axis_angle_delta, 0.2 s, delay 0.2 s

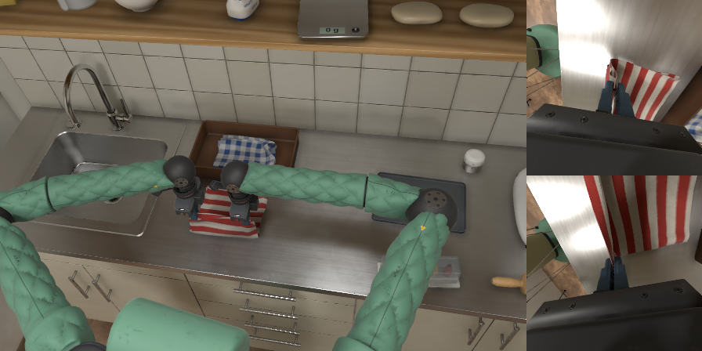R 637 69 101, -2 0 -100, 100 0 -2, 3. L 637 232 100, -1 0 -100, 100 1 -1, 8. Base. Camera -120 -258 1351, 58 19 -79, 20 -98 -10

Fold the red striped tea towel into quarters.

right position: 8.3 0.0 -1.8; rotation: -0.05 0.96 -0.29 3.1; gripper: 0.5
left position: 8.4 0.1 -1.8; rotation: 0.06 0.96 -0.27 3.1; gripper: 0.6
base: 0.0 0.0 0.0
